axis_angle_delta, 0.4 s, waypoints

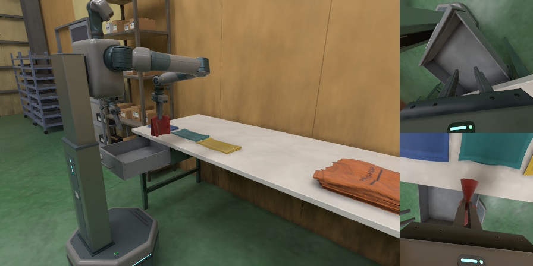R 416 -6 973, 0 10 -99, 0 -99 -10, 9. L 260 294 865, 1 -44 -90, 55 75 -36, 47. Base. Camera -511 -1357 1356, 67 68 -30, 71 -70 -1

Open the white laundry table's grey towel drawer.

right position: -3.5 0.2 -0.7; rotation: 1.00 0.04 0.01 7.0; gripper: 0.4
left position: 10.5 0.2 1.4; rotation: 0.41 0.40 0.82 16.0; gripper: 5.3
